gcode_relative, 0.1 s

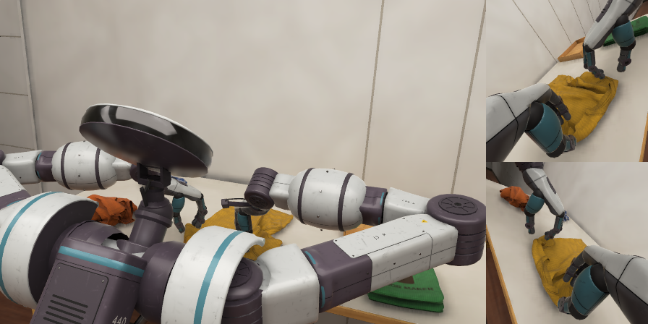R 600 -24 880, 6 3 -100, 83 55 7, 34, tips 21 31 153, 30 85 154, 6 86 155. L 623 176 880, 6 -3 -100, -86 51 -7, 34, tips 22 -31 153, 30 -85 155, 6 -85 155. Base. Camera -482 -473 1487, 88 37 -30, 40 -92 3

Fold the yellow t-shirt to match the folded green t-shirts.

T1 G91 G1 X3.1 Y-5.2 Z6.5 A-0.3 B0.4 C2.1 S34.5
T2 G91 G1 X1.6 Y4.7 Z6.4 A0.1 B0.6 C-1.8 S33.8
